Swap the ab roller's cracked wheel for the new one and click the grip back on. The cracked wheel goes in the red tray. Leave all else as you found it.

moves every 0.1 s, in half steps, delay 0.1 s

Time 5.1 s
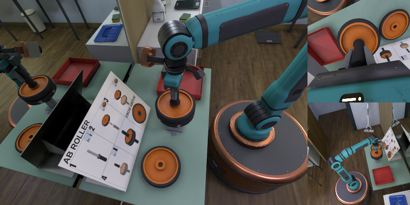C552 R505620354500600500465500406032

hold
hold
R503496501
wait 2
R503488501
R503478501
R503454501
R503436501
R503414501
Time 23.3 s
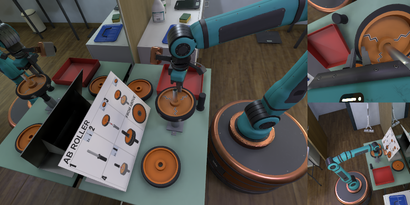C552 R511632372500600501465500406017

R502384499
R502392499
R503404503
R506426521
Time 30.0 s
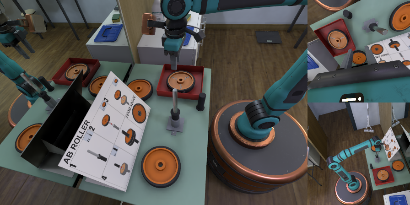C552 R506602375500600501465501406036

R466510367
R466528372
R467542375
R468560384
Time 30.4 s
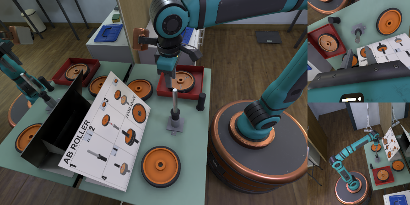C552 R500603352500600501465501406036

R472576393
R474594405
R479606418
R483616432
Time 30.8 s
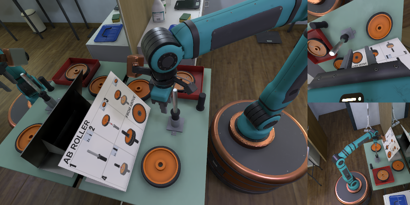C552 R495615333500600501465501406036

R486624446
R490628461
R494632472
R497620482
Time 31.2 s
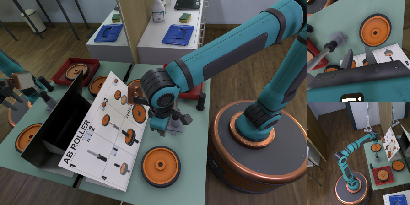C552 R492636323500600500465500406036

R500602489
R502574495
R502546499
R502524499
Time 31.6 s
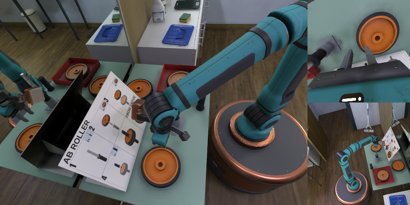C552 R491655320500600500465500406036

hold
R503500501
R503498501
hold
hold
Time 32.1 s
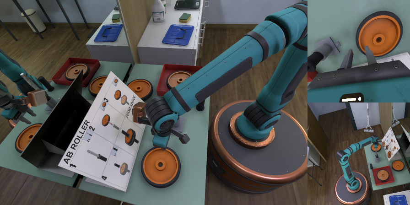C552 R491659320500600500465500406036

hold
hold
R503496503
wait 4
R503508501
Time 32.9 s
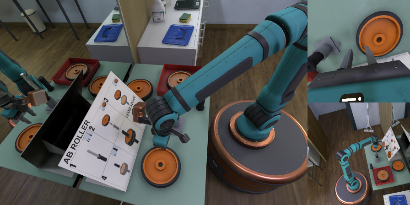C552 R491658320500600500465500406036

R503522501
R503544501
R500560500
R500562500
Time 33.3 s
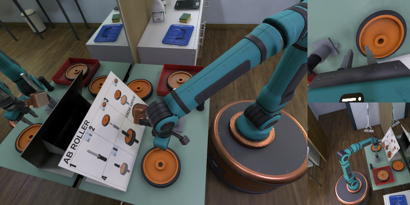C552 R491663320500600500465500406036

R503554501
R503536501
R503520501
R503508501
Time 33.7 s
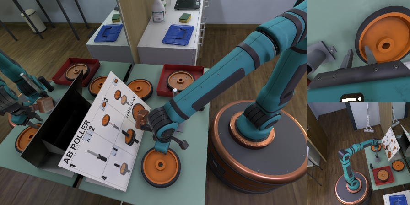C552 R491673320500600500465500406036

hold
hold
hold
R500498500500500500464
hold
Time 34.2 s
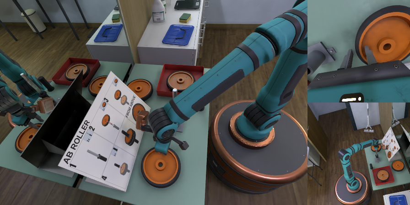C552 R491673320500600500465500406036

hold
R503496501
hold
hold
R503480501
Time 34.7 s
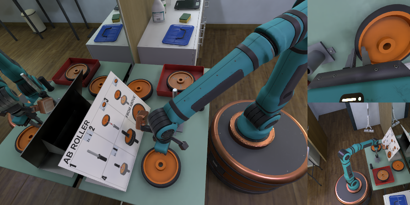C552 R491674320500600500465500406017

R503460501
R503424501
R503392501
R502370499
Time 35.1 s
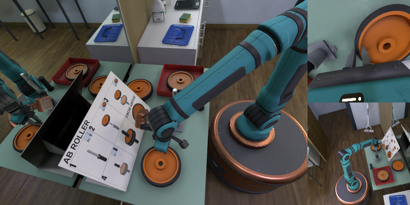C552 R491668321500600501465501406017

R503362501
R503362503
R505362509
R510364520
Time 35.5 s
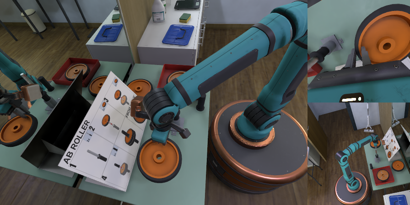C552 R491646321500600500465500406017

R514368531
R520374548
R525380561
R533390575
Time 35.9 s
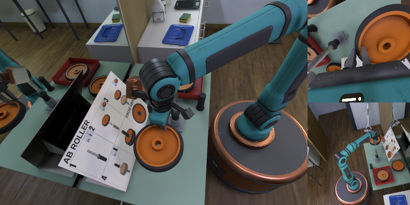C552 R493626324500600500465500406017

R537400587
R541414598
R542424606
R545438614
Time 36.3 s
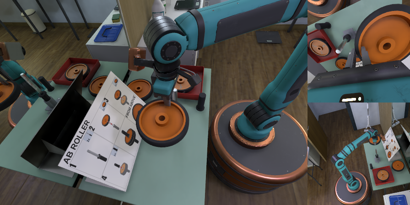C552 R498608337500600500465500406017

R548452617
R549472620
R548494617
R537520593
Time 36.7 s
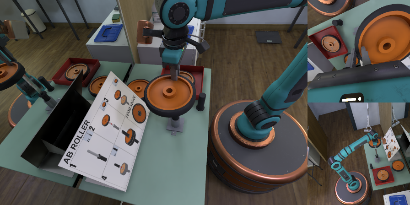C552 R506597359500600500465500406017

R525538561
R513540529
R507530512
hold
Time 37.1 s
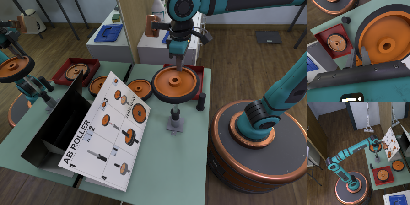C552 R511602372500600500465500406017

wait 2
R502498499
hold
R502498499498502501500
hold
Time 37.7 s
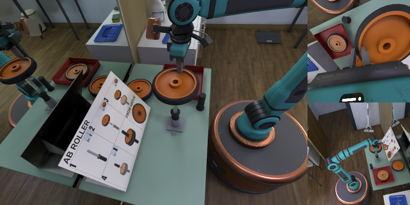C552 R511604372500600500465500406017

R502500499
R500506500
R500514500
R500520500
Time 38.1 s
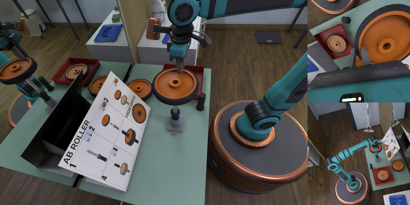C552 R511605372500600500464500407017

R502530499
R502546499
R502564499
R502576499
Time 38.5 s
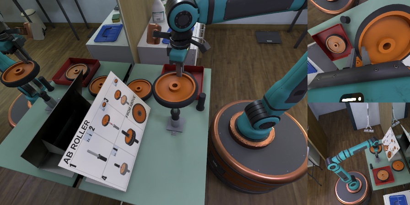C552 R511611372500600500464500407017

R502580499
R502582499
R502582499
R502582499
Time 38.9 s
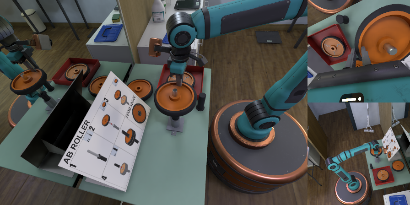C552 R511625372500600500464500407017

R502576499
R502568499
R502552499
R502534499
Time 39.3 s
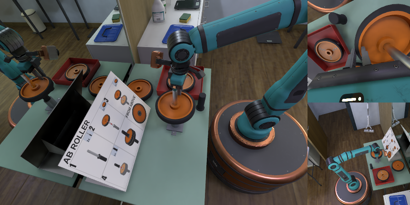C552 R511639372500600500464500407017

R502518499
hold
hold
hold
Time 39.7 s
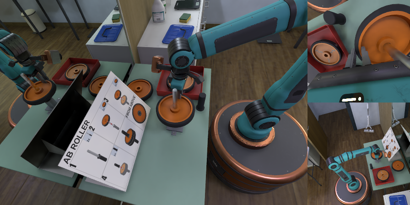C552 R511644372500600500464500407017

R503498501500500500519
hold
hold
hold
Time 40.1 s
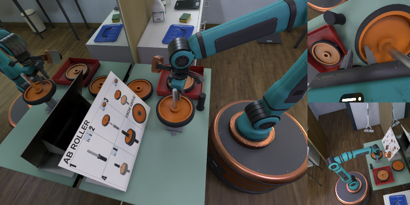C552 R511644372500600500464500407036

R502494499
R502478499
R498462505
R486448520500504500500
R468448544500512500500
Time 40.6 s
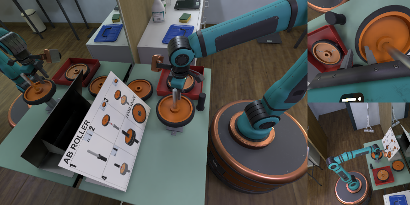C552 R511641372500600500464500407036

R447468572500520500500
R430492593500524500500
R423516602500526500500
R421530606500528500500
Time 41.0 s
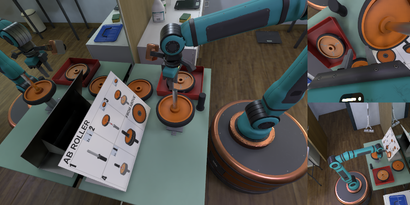C552 R503635382500600499455500410036

R422540603501528502500
R422544604503528501500
R425550601503526501500
R424554601503526500500
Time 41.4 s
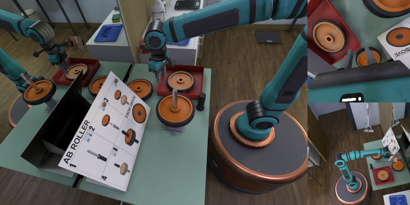C552 R491640398500600499443499418036

R427560599501526502500
R431560592501524502500
R443556577501520501500
R455544560501516501500
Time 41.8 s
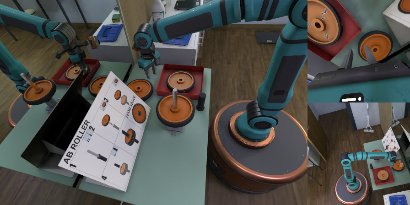C552 R476651417500600499429500429036

R472530540
R484516523501506501500
hold
hold
